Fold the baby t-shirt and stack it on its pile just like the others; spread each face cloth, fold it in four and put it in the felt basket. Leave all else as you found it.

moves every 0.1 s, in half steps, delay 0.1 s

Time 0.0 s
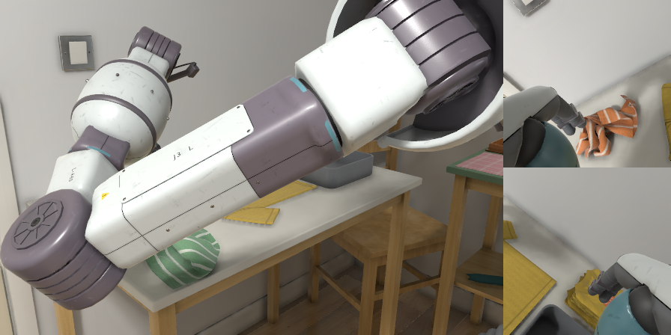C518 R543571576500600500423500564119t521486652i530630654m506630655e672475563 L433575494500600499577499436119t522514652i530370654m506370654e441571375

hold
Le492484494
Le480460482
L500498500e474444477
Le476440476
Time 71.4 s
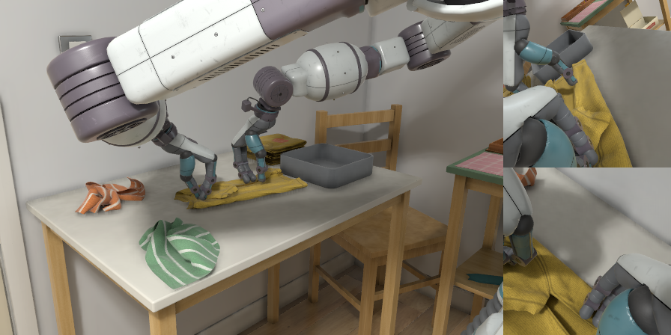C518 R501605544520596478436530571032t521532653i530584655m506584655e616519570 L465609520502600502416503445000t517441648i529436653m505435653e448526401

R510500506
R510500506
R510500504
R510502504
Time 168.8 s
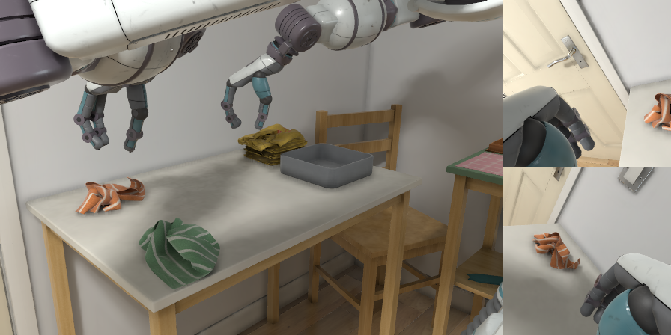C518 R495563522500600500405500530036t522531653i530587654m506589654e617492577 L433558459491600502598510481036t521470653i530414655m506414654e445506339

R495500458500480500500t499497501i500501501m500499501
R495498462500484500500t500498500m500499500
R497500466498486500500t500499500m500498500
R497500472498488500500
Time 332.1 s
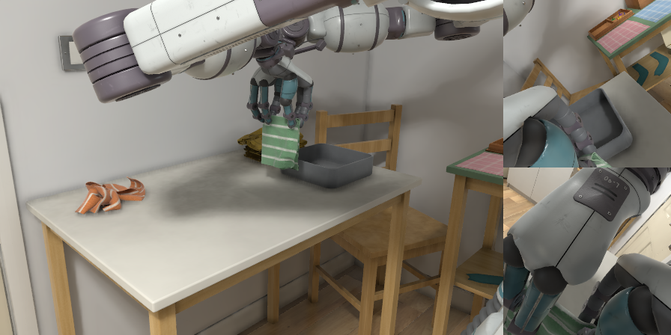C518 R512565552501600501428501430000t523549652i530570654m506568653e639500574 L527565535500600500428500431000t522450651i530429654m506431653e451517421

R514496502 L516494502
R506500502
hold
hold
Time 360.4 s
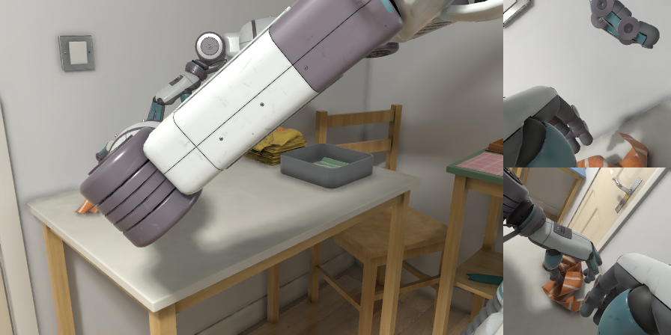C518 R445578552500600500408500461039t521529653i530588655m506588655e580512565 L410603528463588531567548444053t521479653i530405655m506405655e463553383

L492496506m500501500
L490496504
L490494504t500499500e492490504
L490494504i500501500
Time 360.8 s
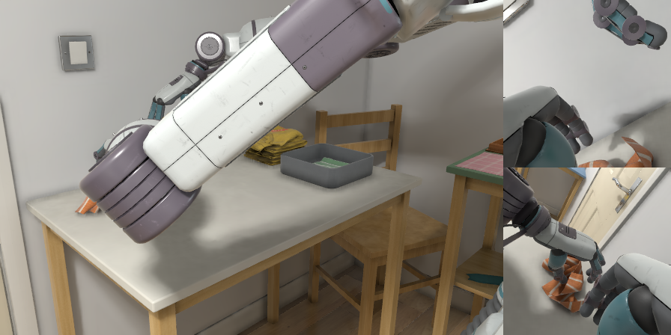C518 R445578552500600500408500461039t521529653i530588655m506588655e580512565 L409603529463588531567548444051t521478653i530406655m506406655e463552384

L492494502t500498500i500502500m500502500
L494494502t500496500i500503500
L492492502t500499500i500501500
L492492502t500498500i500502500
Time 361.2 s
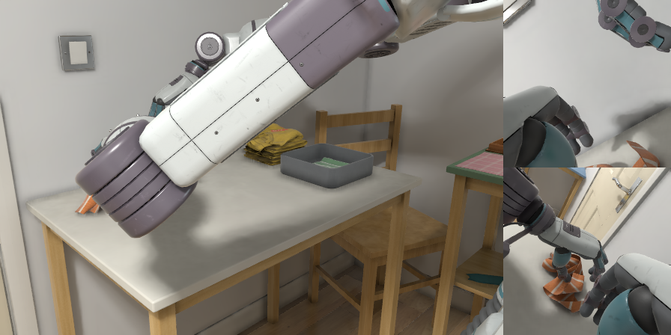C518 R445578552500600500408500461039t521529653i530588655m506588655e580512565 L407601530463588531567548444047t521475653i530408655m506408655e462551385

L492494500t500494499i500505499m500503499
L492492500t500497500i500503500m500503500
L494492500t500496500i500502500m500502500
L496494500t500501500
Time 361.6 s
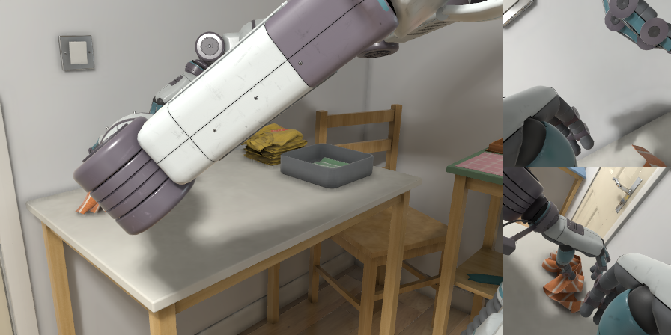C518 R445578552500600500408500461039t521529653i530588655m506588655e580512565 L405600530463588531567548444040t521472653i530412654m506411654e461550385

L498498500t500500499
Lt500494499i500504500m500502500
Lt500499500i500501500m500501500
Lt500499500i500501500
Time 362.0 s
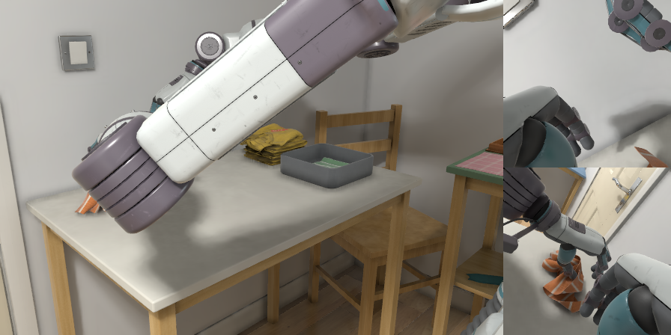C518 R445578552500600500408500461039t521529653i530588655m506588655e580512565 L405599530463588531567548444035t522468652i530414655m506412654e461550385

Lt500503501i500499500m500501500
hold
Lt500500501i500501500
L498502502498500496500t500498500i500502500
L496504502496500494500t500493499i500504500m500502500
L494504504496500494500t500498500i500502500m500503500
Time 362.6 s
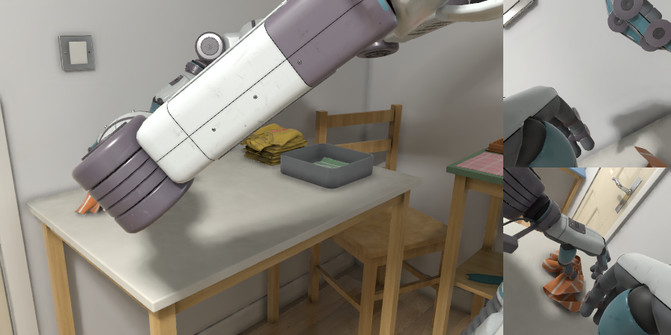C518 R445578552500600500408500461039t521529653i530588655m506588655e580511565 L405600530464588530568547444036t521470653i530415655m506413654e460549386

L496506502494500494500t500496500i500502500m500501500
L496504502494500492500t500501500m500501500
L494502502496500492500t500498500i500502500m500504500
L496506502496502494500t500497500m500501500
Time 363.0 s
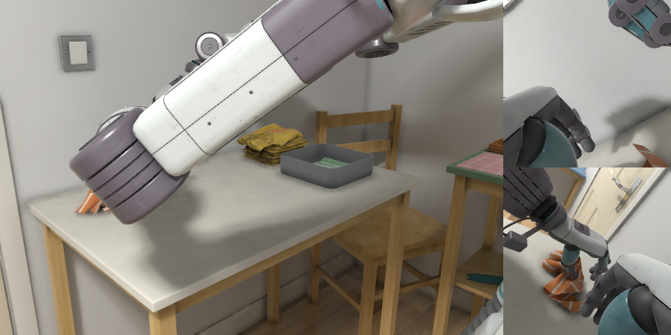C518 R445578552500600500408500461039t521529653i530588655m506588655e580511565 L404601531469591526570541442030t522466653i530417655m506415654e459547388

L496506502494502494500t500492498i500505499m500502499
L496504504494500494500t500499500i500502500m500502500
L496500504496500494500t500498500i500503500m500504500
L500502502496500494500
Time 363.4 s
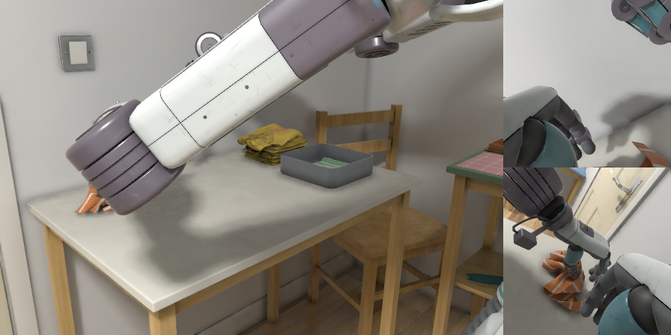C518 R445578552500600500408500461039t521529653i530588655m506588655e580511565 L403602531473593523572536440022t522462652i530421654m506418654e458545390

L498502500494500494500t500497500i500504500m500504500
L498502500494500494500t500499500i500501500m499500500
L498500500496500494500t500495499i500503499m500501500
L500500502496500494500t500499500i500502500m500502500
